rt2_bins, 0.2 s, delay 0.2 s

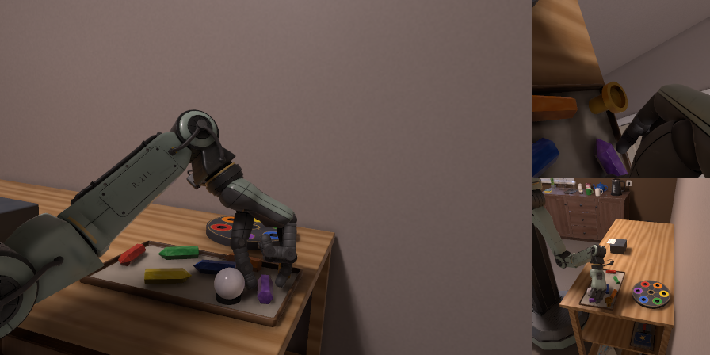R 612 -150 832, -22 -26 -94, 75 -66 1, 16, tips 20 31 148, 20 81 150, 8 52 89, -13 49 79. Base. Camera 104 -469 1098, 82 54 -16, 56 -83 7

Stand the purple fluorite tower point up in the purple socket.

0 129 128 124 128 128 105 219 128 128 128 128 128 128 128 128 128 128 128 128 128 128 128
